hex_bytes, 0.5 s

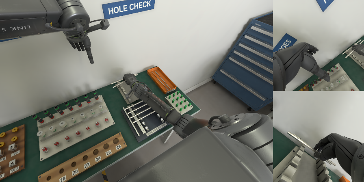R -73 600 561, -31 78 54, -38 -62 68, 4, tips 12 31 104, 21 46 105, 5 48 105, -8 34 53, -18 33 48. L -187 279 400, 0 100 0, 48 0 -88, 81, tips 13 10 103, 18 -89 104, 3 -90 105, -11 -90 102, -24 -88 86. Base. Head -29 52. Camera 1476, 0 79 62, 100 0 0

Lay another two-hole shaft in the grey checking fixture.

7FC3BE477AD180B7FEFFF8008008007FD80C80080080080080180C7F4800800800806801800800800800000800800800800800800800800800800800800800800800800800800800800
